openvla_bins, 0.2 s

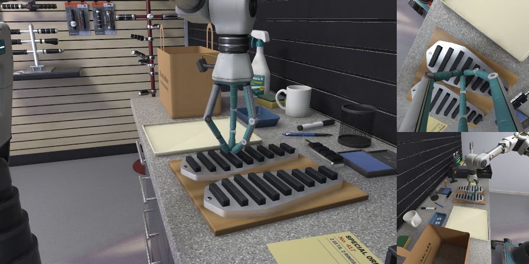R 71 33 718, 1 94 33, 94 -12 32, 5, tips 0 -9 199, 8 5 200, -8 5 200. Base. Camera 323, -1 -94 -33

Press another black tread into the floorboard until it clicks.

128 140 132 128 128 128 8 128 128 128 128 128 128 128 128 128 128 128 128
